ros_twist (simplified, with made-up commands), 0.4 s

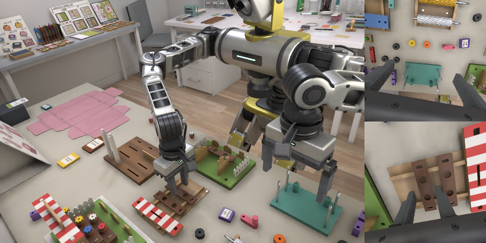R 477 63 44, 0 0 -100, 99 12 0, 35. L 380 344 197, 0 0 -100, 0 -100 0, 110. Base. Camera 770 544 617, -48 -69 -54, -77 63 -12

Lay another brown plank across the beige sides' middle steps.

right_twist: {linear: {x: 0.000, y: 0.000, z: -0.018}, angular: {x: 0.00, y: 0.00, z: 0.00}}
right_gripper: {position: 0.035}
left_twist: {linear: {x: 0.000, y: 0.000, z: 0.000}, angular: {x: 0.00, y: 0.00, z: 0.00}}
left_gripper: {position: 0.110}
cmd_vel: {linear: {x: 0.000, y: 0.000}, angular: {z: 0.000}}
